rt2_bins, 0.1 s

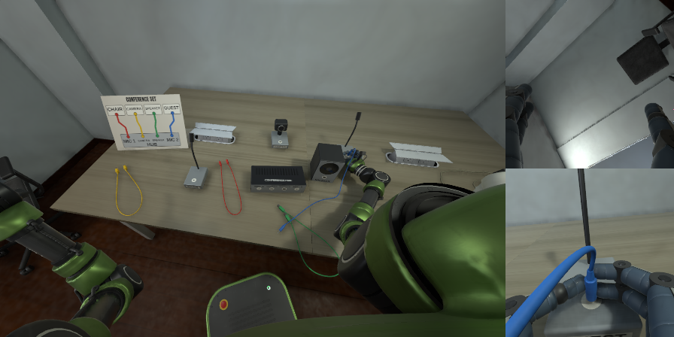R 589 -724 807, 89 -43 -15, -44 -90 1, 4, tips 0 -11 128, 12 10 130, -12 12 130. L 570 629 1125, 82 57 4, -39 60 -70, 126, tips 0 75 145, 12 -74 147, -12 -74 147. Base. Camera 105 -20 1476, 60 -18 -78, -28 -96 0

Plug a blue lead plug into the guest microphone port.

0 128 128 129 128 128 128 255 128 128 128 128 128 128 128 128 128 128 128 128 128 128 128 0 128 128 128 128 128 128 128 128 128 128 128 128
